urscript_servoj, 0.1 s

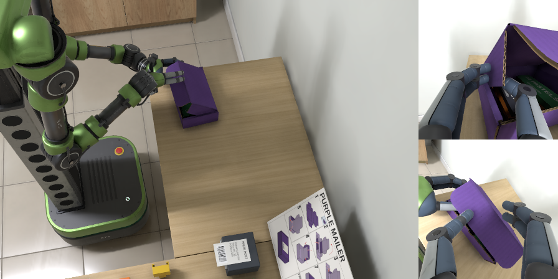R joints -28 -16 121 27 -76 35, 447 27 954, 77 37 -52, 63 -51 59, 51, tips 0 -36 146, 12 33 147, -12 32 147. L joints 4 -16 77 107 -62 -33, 500 118 867, 97 -23 2, -23 -97 0, 0, tips 0 12 144, 12 -3 145, -12 -4 145. Torso joints 688. Base. Camera 285 -1038 2434, 13 46 -88, 97 -24 2
servoj([-0.4972, -0.2850, 2.1161, 0.4795, -1.3288, 0.6096]) # right
rq_move(152) # right
set_thumb([0.000, -0.036, 0.146]) # right
set_index([0.012, 0.033, 0.147]) # right
set_middle([-0.012, 0.032, 0.147]) # right
servoj([0.0778, -0.2730, 1.3512, 1.8734, -1.0868, -0.5819]) # left
rq_move(255) # left
set_thumb([0.000, 0.012, 0.144]) # left
set_index([0.012, -0.003, 0.145]) # left
set_middle([-0.012, -0.004, 0.145]) # left
set_torso([0.688])
set_base([0.000, 0.000, 0.0000])

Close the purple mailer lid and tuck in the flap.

servoj([-0.4966, -0.2822, 2.1182, 0.4785, -1.3331, 0.6113]) # right
rq_move(148) # right
set_thumb([0.000, -0.037, 0.146]) # right
set_middle([-0.012, 0.033, 0.147]) # right
servoj([0.0792, -0.2731, 1.3510, 1.8720, -1.0901, -0.5809]) # left
set_thumb([0.000, -0.001, 0.138]) # left
set_index([0.012, 0.004, 0.142]) # left
set_middle([-0.012, 0.006, 0.140]) # left
set_base([0.000, 0.000, -0.0001])
